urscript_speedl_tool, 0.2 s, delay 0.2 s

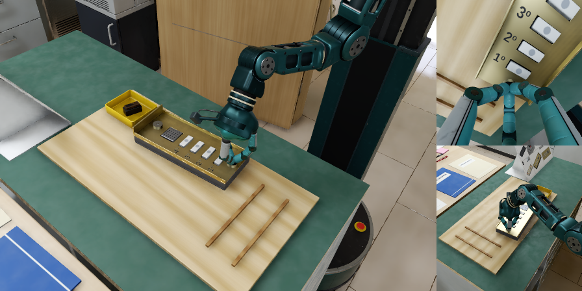R 63 672 640, 0 100 0, 54 0 84, 2, tips 0 -9 151, 8 5 151, -8 5 151. Base. Camera 1591, 3 70 71, 100 -4 0

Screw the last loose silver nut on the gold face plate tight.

speedl(in_tool([-0.001, 0.001, -0.040, 0.02, 0.01, -1.62]), a=5)
rq_move(239)
set_thumb([0.000, 0.008, -0.001])
set_index([-0.007, -0.005, -0.001])
set_middle([0.010, -0.009, -0.001])
set_base([0.000, 0.000, 0.00])
